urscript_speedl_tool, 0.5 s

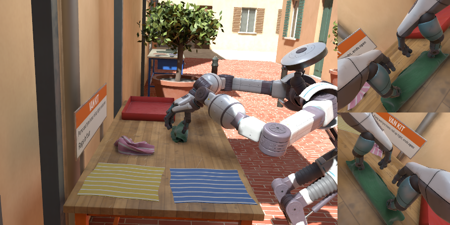R 80 551 1900, -16 99 -6, -92 -17 -37, 59, tips 22 18 153, 30 98 154, 6 98 155. L 69 554 1768, -16 99 6, 91 17 -37, 60, tips 21 -18 154, 30 -98 155, 5 -99 155. Base. Camera 1459, 1 26 97, 100 -4 0

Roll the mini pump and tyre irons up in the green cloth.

speedl(in_tool([-0.009, 0.021, 0.002, 0.00, 0.00, 0.00]), a=5) # right
rq_move(128) # right
set_thumb([0.000, 0.000, 0.000]) # right
set_index([0.000, 0.000, 0.000]) # right
set_middle([0.000, 0.000, 0.000]) # right
speedl(in_tool([-0.008, -0.019, 0.001, 0.00, 0.00, 0.00]), a=5) # left
rq_move(125) # left
set_thumb([0.002, 0.000, -0.002]) # left
set_index([0.000, 0.000, 0.000]) # left
set_middle([0.000, 0.000, 0.000]) # left
set_base([0.000, 0.000, 0.000])
